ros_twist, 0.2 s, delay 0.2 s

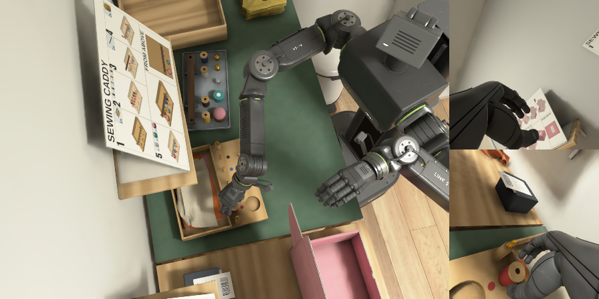R 637 70 69, 0 0 -100, 96 28 0, 40, tips 12 13 105, 20 65 105, 6 66 105, -8 34 56, -18 32 50. L 492 242 490, 84 4 -54, -54 -3 -84, 26, tips 13 -20 104, 18 -59 105, 4 -59 105, -11 -60 102, -23 -61 92. Base. Camera 776 379 1458, -14 -33 -93, -87 49 -4

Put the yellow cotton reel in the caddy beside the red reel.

right_twist: {linear: {x: -0.042, y: -0.149, z: 0.063}, angular: {x: 0.00, y: 0.00, z: 0.00}}
right_gripper: {position: 0.040}
right_thumb: {thumb_x: 0.000, thumb_y: 0.000, thumb_z: 0.000}
right_index: {index_x: 0.000, index_y: 0.000, index_z: 0.000}
right_middle: {middle_x: 0.000, middle_y: 0.000, middle_z: 0.000}
right_ring: {ring_x: 0.000, ring_y: 0.000, ring_z: 0.000}
right_little: {little_x: 0.000, little_y: 0.000, little_z: 0.000}
left_twist: {linear: {x: 0.000, y: 0.000, z: 0.000}, angular: {x: 0.00, y: 0.00, z: 0.00}}
left_gripper: {position: 0.026}
left_thumb: {thumb_x: 0.000, thumb_y: 0.000, thumb_z: 0.000}
left_index: {index_x: 0.000, index_y: 0.000, index_z: 0.000}
left_middle: {middle_x: 0.000, middle_y: 0.000, middle_z: 0.000}
left_ring: {ring_x: 0.000, ring_y: 0.000, ring_z: 0.000}
left_little: {little_x: 0.000, little_y: 0.000, little_z: 0.000}
cmd_vel: {linear: {x: 0.000, y: 0.000}, angular: {z: 0.00}}
